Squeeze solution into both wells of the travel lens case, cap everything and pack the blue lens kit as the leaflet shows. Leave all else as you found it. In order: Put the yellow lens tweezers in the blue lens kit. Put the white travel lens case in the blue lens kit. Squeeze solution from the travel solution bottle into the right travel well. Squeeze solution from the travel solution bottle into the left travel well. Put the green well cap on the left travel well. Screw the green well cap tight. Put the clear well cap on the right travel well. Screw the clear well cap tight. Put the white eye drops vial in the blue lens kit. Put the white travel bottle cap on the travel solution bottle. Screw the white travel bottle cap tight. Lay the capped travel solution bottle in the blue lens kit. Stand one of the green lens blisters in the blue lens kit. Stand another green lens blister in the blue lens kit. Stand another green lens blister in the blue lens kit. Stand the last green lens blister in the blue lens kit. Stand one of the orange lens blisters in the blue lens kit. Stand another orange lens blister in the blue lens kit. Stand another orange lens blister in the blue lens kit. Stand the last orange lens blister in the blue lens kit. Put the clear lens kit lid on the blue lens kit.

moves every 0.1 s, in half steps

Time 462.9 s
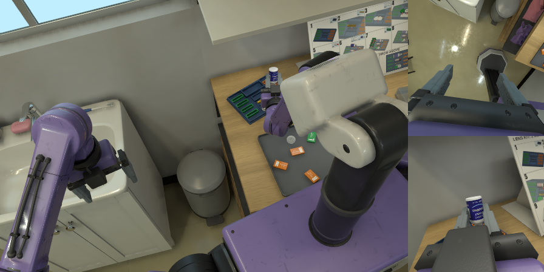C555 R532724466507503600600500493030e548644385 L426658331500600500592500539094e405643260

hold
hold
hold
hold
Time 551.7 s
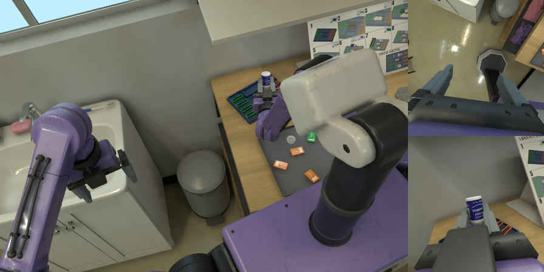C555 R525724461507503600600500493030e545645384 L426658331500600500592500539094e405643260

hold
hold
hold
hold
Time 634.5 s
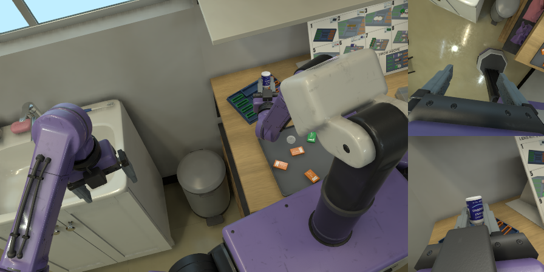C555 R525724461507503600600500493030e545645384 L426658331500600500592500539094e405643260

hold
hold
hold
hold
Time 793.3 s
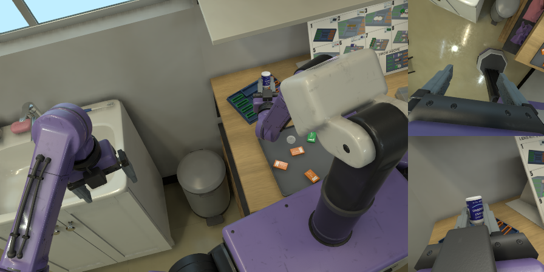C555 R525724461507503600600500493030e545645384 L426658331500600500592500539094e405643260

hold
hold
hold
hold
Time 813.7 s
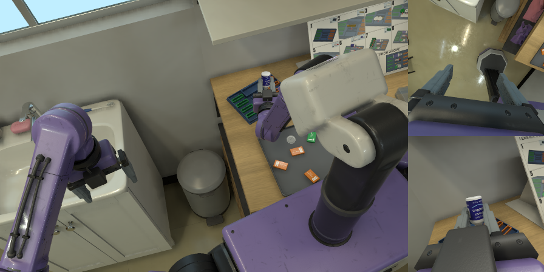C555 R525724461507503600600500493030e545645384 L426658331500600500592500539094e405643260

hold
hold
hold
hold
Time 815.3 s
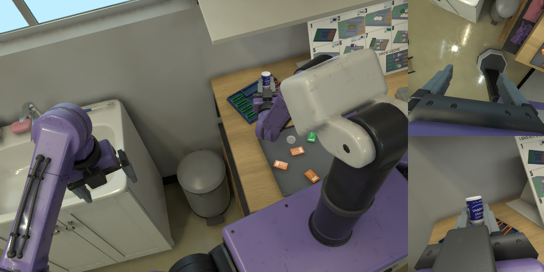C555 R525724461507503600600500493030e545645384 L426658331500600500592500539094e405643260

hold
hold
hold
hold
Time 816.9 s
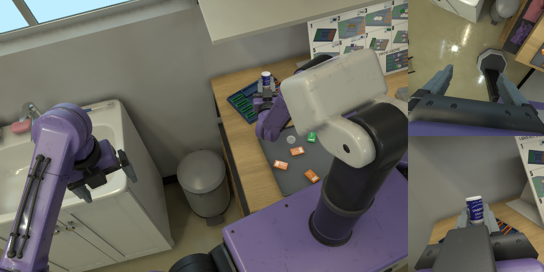C555 R525724461507503600600500493030e545645384 L426658331500600500592500539094e405643260

hold
hold
hold
hold
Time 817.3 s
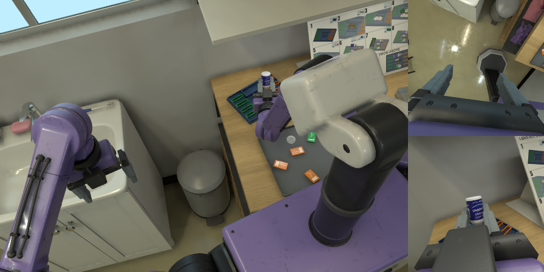C555 R525724461507503600600500493030e545645384 L426658331500600500592500539094e405643260

hold
hold
hold
hold
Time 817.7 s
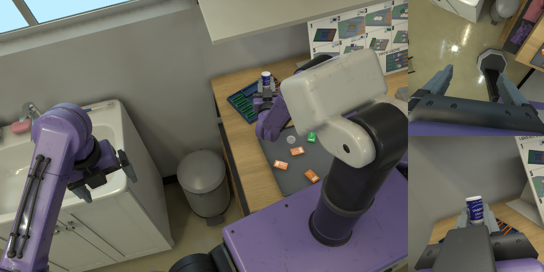C555 R525724461507503600600500493030e545645384 L426658331500600500592500539094e405643260

hold
hold
hold
hold
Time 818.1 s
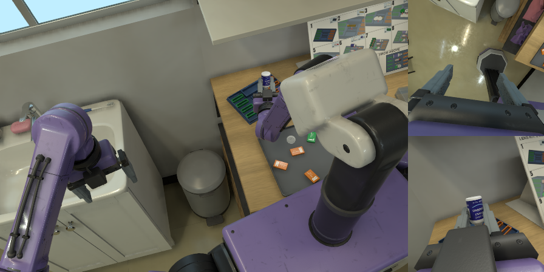C555 R525724461507503600600500493030e545645384 L426658331500600500592500539094e405643260

hold
hold
hold
hold
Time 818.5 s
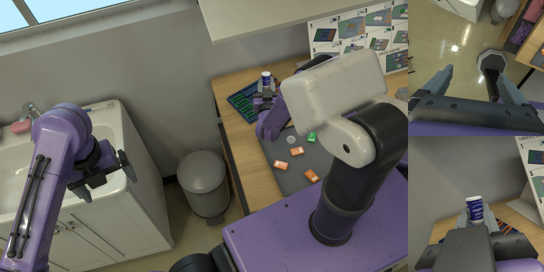C555 R525724461507503600600500493030e545645384 L426658331500600500592500539094e405643260

hold
hold
hold
hold
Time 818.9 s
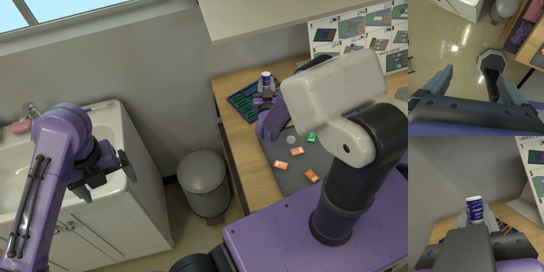C555 R525724461507503600600500493030e545645384 L426658331500600500592500539094e405643260

hold
hold
hold
hold
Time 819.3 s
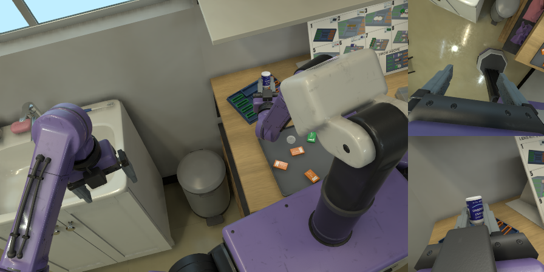C555 R525724461507503600600500493030e545645384 L426658331500600500592500539094e405643260

hold
hold
hold
hold
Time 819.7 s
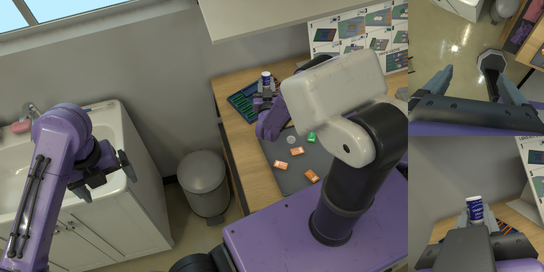C555 R525724461507503600600500493030e545645384 L426658331500600500592500539094e405643260

hold
hold
hold
hold
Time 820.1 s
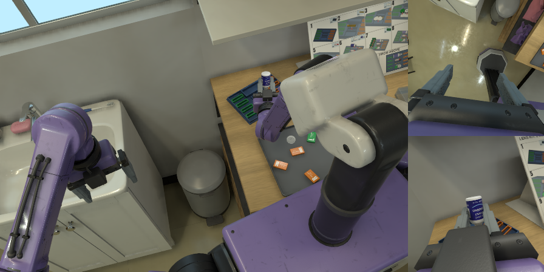C555 R525724461507503600600500493030e545645384 L426658331500600500592500539094e405643260

hold
hold
hold
hold
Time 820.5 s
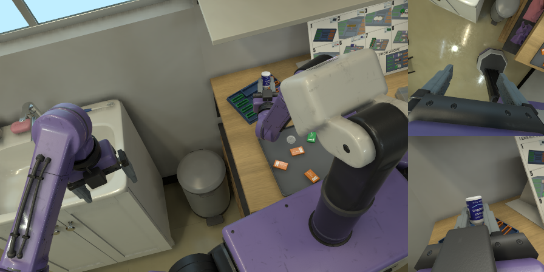C555 R525724461507503600600500493030e545645384 L426658331500600500592500539094e405643260

hold
hold
hold
hold
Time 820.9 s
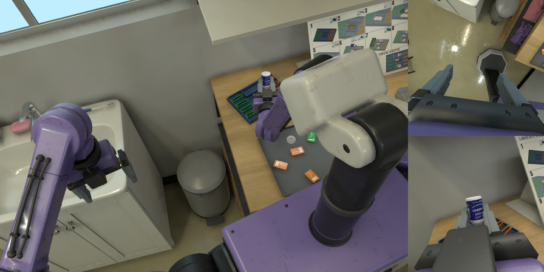C555 R525724461507503600600500493030e545645384 L426658331500600500592500539094e405643260

hold
hold
hold
hold
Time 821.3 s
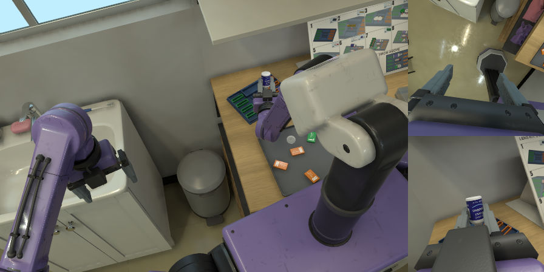C555 R525724461507503600600500493030e545645384 L426658331500600500592500539094e405643260

hold
hold
hold
hold
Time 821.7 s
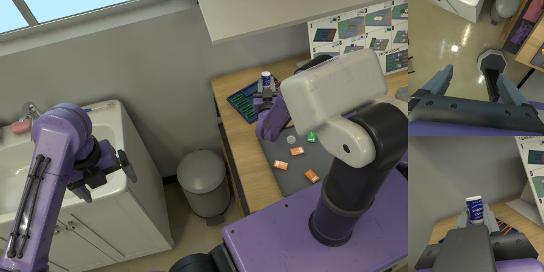C555 R525724461507503600600500493030e545645384 L426658331500600500592500539094e405643260

hold
hold
hold
hold
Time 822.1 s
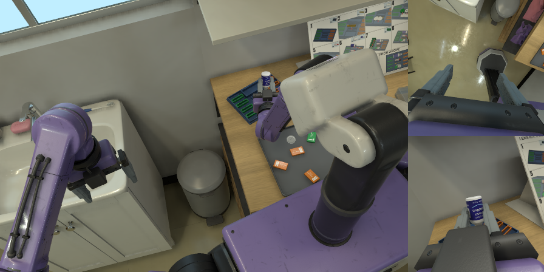C555 R525724461507503600600500493030e545645384 L426658331500600500592500539094e405643260

hold
hold
hold
hold
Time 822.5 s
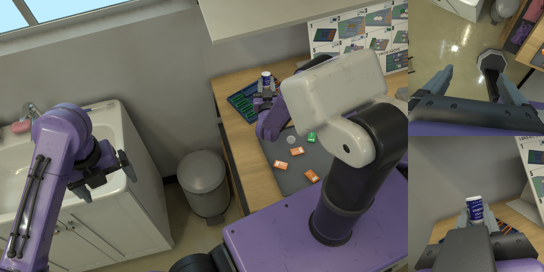C555 R525724461507503600600500493030e545645384 L426658331500600500592500539094e405643260

hold
hold
hold
hold
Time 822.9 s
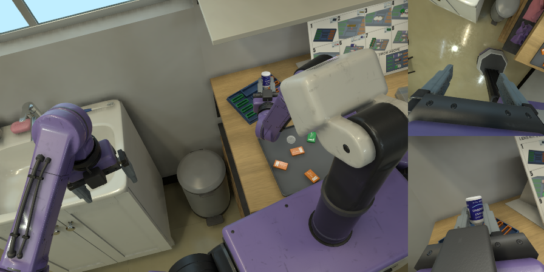C555 R525724461507503600600500493030e545645384 L426658331500600500592500539094e405643260

hold
hold
hold
hold
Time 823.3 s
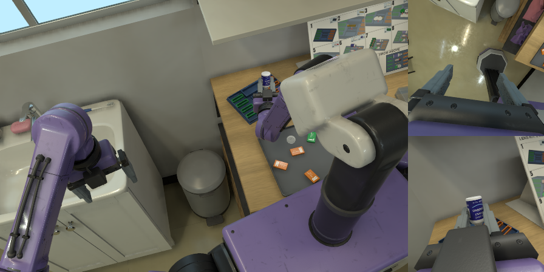C555 R525724461507503600600500493030e545645384 L426658331500600500592500539094e405643260

hold
hold
hold
hold
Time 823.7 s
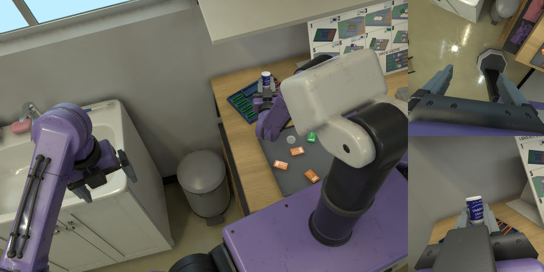C555 R525724461507503600600500493030e545645384 L426658331500600500592500539094e405643260

hold
hold
hold
hold
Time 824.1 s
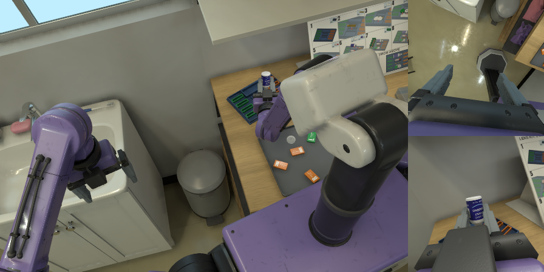C555 R525724461507503600600500493030e545645384 L426658331500600500592500539094e405643260

hold
hold
hold
hold
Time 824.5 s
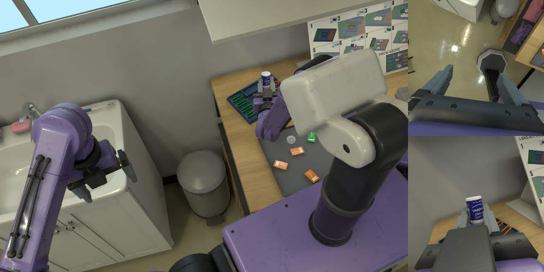C555 R525724461507503600600500493030e545645384 L426658331500600500592500539094e405643260

hold
hold
hold
hold
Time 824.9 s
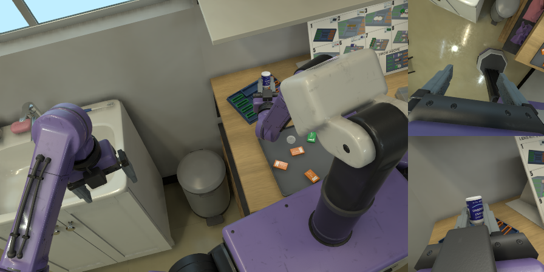C555 R525724461507503600600500493030e545645384 L426658331500600500592500539094e405643260

hold
hold
hold
hold
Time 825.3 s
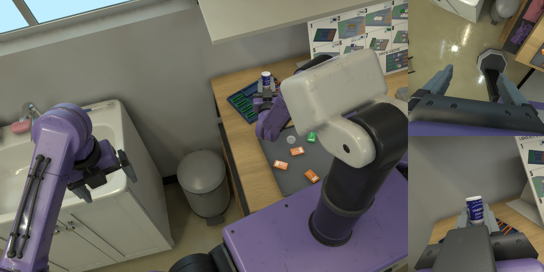C555 R525724461507503600600500493030e545645384 L426658331500600500592500539094e405643260

hold
hold
hold
hold
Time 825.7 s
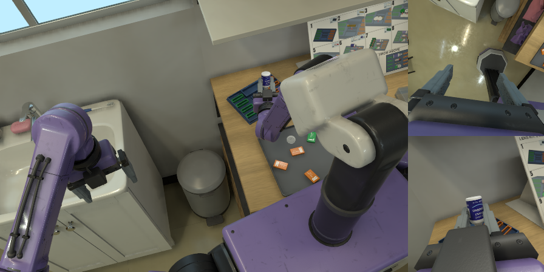C555 R525724461507503600600500493030e545645384 L426658331500600500592500539094e405643260

hold
hold
hold
hold
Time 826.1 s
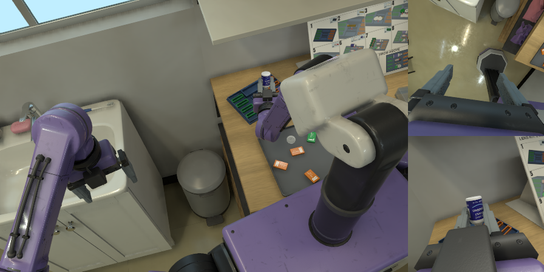C555 R525724461507503600600500493030e545645384 L426658331500600500592500539094e405643260

hold
hold
hold
hold
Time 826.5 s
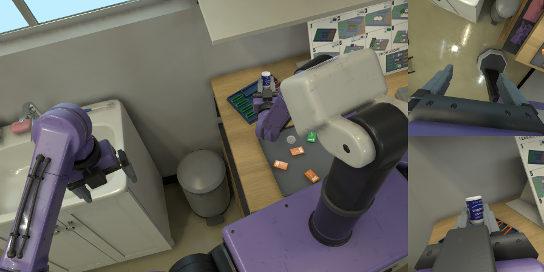C555 R525724461507503600600500493030e545645384 L426658331500600500592500539094e405643260

hold
hold
hold
hold
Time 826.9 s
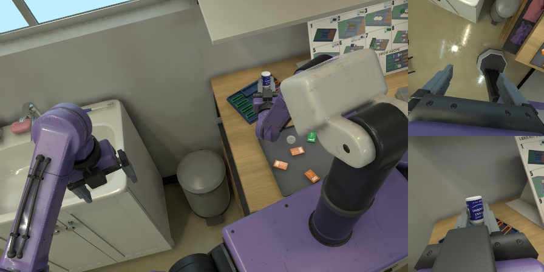C555 R525724461507503600600500493030e545645384 L426658331500600500592500539094e405643260

hold
hold
hold
hold
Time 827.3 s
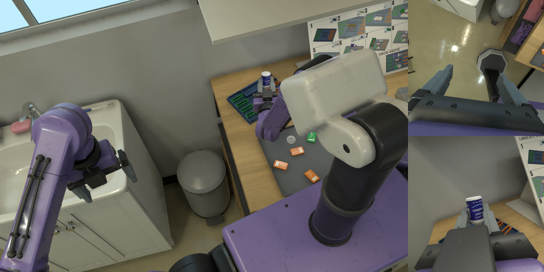C555 R525724461507503600600500493030e545645384 L426658331500600500592500539094e405643260

hold
hold
hold
hold
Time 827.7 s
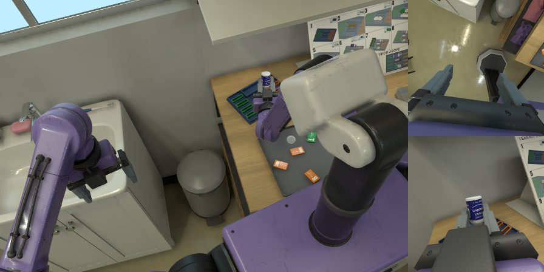C555 R525724461507503600600500493030e545645384 L426658331500600500592500539094e405643260

hold
hold
hold
hold
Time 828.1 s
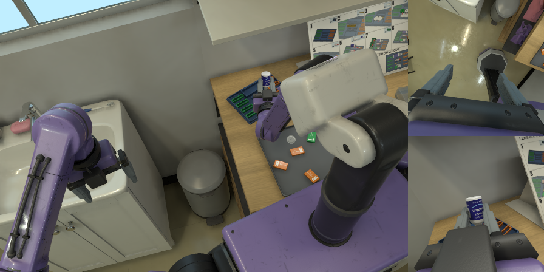C555 R525724461507503600600500493030e545645384 L426658331500600500592500539094e405643260

hold
hold
hold
hold
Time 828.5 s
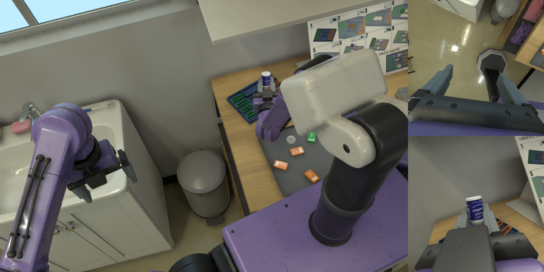C555 R525724461507503600600500493030e545645384 L426658331500600500592500539094e405643260

hold
hold
hold
hold
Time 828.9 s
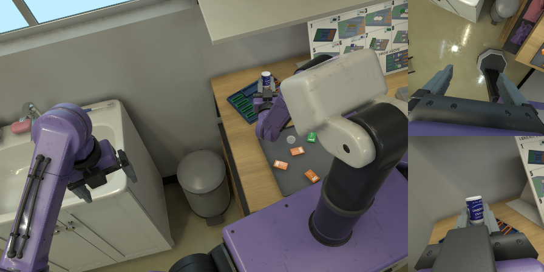C555 R525724461507503600600500493030e545645384 L426658331500600500592500539094e405643260

hold
hold
hold
hold
